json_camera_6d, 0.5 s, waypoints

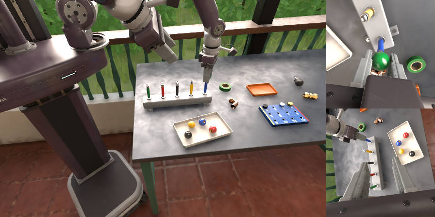R 20 -157 472, 55 30 78, 12 90 -42, 41. L 206 -146 808, 5 73 68, 43 -63 65, 31. Camera 588, -4 -73 -68
{"right": {"position": [0.020, -0.157, 0.472], "rotation": [0.829, -0.320, -0.458, 0.115, 0.900, -0.420], "gripper": 0.041}, "left": {"position": [0.206, -0.146, 0.808], "rotation": [-0.904, -0.253, 0.345, 0.425, -0.629, 0.650], "gripper": 0.031}}

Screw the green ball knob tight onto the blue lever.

{"right": {"position": [0.020, -0.157, 0.473], "rotation": [0.829, -0.321, -0.458, 0.115, 0.899, -0.422], "gripper": 0.041}, "left": {"position": [0.206, -0.146, 0.809], "rotation": [-0.025, -0.678, 0.735, 0.998, -0.054, -0.016], "gripper": 0.028}}
